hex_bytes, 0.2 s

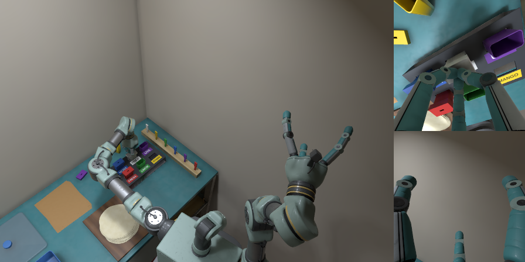R 325 552 477, 32 -18 93, 87 44 -21, 142, tips 0 -82 147, 71 41 147, -71 41 147. L -278 1414 1018, 0 100 2, 66 -2 75, 0, tips 0 3 145, 6 -7 145, -8 -6 145. Base. Camera 1533, 5 76 64, 100 -7 0

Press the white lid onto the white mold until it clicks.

7FE8018088008008000008008008008008008008008008007F680D7D3800800800FFF8007EA7F07E38167E48208137E6800800800
